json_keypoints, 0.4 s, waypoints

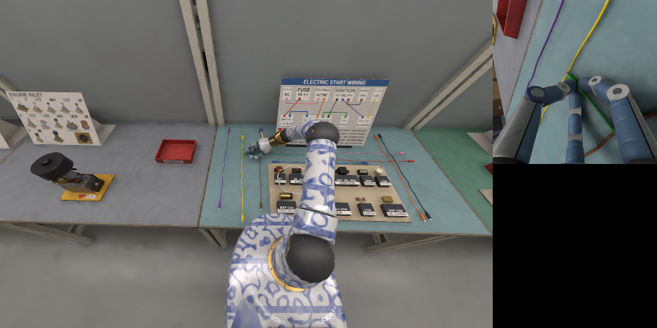R 620 134 18, 3 79 -62, -2 -62 -79, 6, tips 0 -7 147, 12 7 147, -11 7 147. Base. Head 0 55. Camera 11 151 770, 57 0 -82, 0 -100 0
{"arm": {"points": [616.4, 39.7, 91.5, 620.5, 142.3, 27.9, 620.2, 126.2, 7.4], "thumb": [0.0, -7.0, 146.8], "index": [11.7, 7.1, 146.9], "middle": [-10.5, 6.7, 147.0]}, "base": [0.0, 0.0, 0.000], "head": [0.000, 0.960]}

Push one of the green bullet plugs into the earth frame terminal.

{"arm": {"points": [615.7, 40.5, 87.7, 619.8, 144.9, 26.4, 619.2, 124.8, 0.8], "thumb": [0.0, -8.1, 146.8], "index": [12.5, 10.0, 147.4], "middle": [-16.3, 11.0, 147.9]}, "base": [0.0, -0.2, 0.000]}
